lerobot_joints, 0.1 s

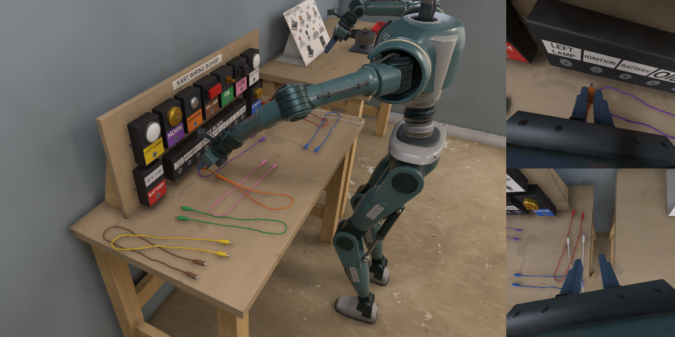R joints 29 89 -27 123 80 -63 21, 436 -366 278, 49 13 -86, 25 -97 0, 28. L joints 84 52 -128 72 44 -15 70, 612 416 67, 67 2 -75, 1 -100 -2, 12. Torso joints 457. Base. Camera -91 1324 882, 38 -71 -59, -88 -47 -1
{"right_j1.pos": 28.8, "right_j2.pos": 89.2, "right_j3.pos": -27.2, "right_j4.pos": 122.7, "right_j5.pos": 79.9, "right_j6.pos": -63.1, "right_j7.pos": 21.2, "right_grip.pos": 26, "left_j1.pos": 84.4, "left_j2.pos": 51.7, "left_j3.pos": -128.5, "left_j4.pos": 72.4, "left_j5.pos": 44.0, "left_j6.pos": -14.8, "left_j7.pos": 69.5, "left_grip.pos": 11, "t1.pos": 456.7, "forward.pos": 0.0, "left.pos": 0.0, "turn_left.pos": 0.0}

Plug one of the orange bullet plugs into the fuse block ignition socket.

{"right_j1.pos": 28.6, "right_j2.pos": 89.3, "right_j3.pos": -27.4, "right_j4.pos": 122.7, "right_j5.pos": 79.7, "right_j6.pos": -62.6, "right_j7.pos": 21.3, "right_grip.pos": 26, "left_j1.pos": 83.4, "left_j2.pos": 49.9, "left_j3.pos": -126.6, "left_j4.pos": 69.1, "left_j5.pos": 51.5, "left_j6.pos": -14.8, "left_j7.pos": 62.0, "left_grip.pos": 0, "t1.pos": 458.7, "forward.pos": 0.1, "left.pos": -0.2, "turn_left.pos": 0.0}
